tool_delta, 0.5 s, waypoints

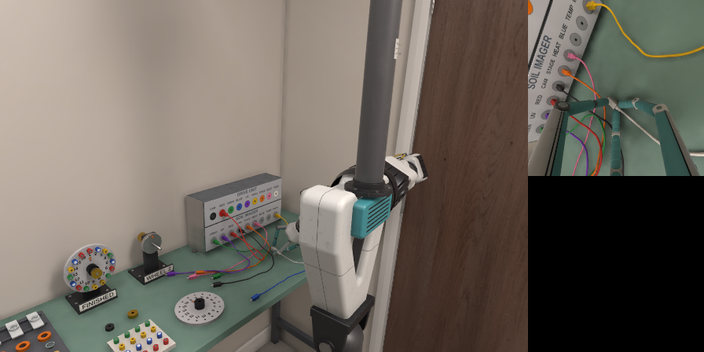R 67 702 1264, -41 74 53, 46 67 -59, 18, tips 0 -22 199, 10 6 199, -10 6 199. Base. Camera 716, 1 29 96, 100 -2 0

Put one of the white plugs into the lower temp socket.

R500501501500500500494t500500499i482493495m518495495 B500500500
